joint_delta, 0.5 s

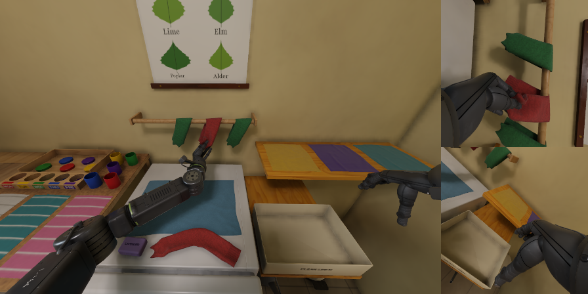R joints 35 126 -29 131 104 -44 26, 375 -386 370, 0 0 -100, 100 0 0, 81, tips 13 -10 103, 18 89 104, 3 90 105, -11 90 102, -24 88 86. L joints 58 25 -68 87 146 49 45, 704 64 343, 71 -49 51, -70 -50 50, 0, tips 11 -37 105, 19 -44 106, 3 -43 106, -11 -38 103, -23 -40 92. Torso joints 715. Base. Head 0 32. Camera 143 -1 667, 85 0 -53, 0 -100 0

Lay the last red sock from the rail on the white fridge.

R499500500500500500500500 L514519485533534516435501t507457472i496526487m501514492r500499500l500499500 B500500500
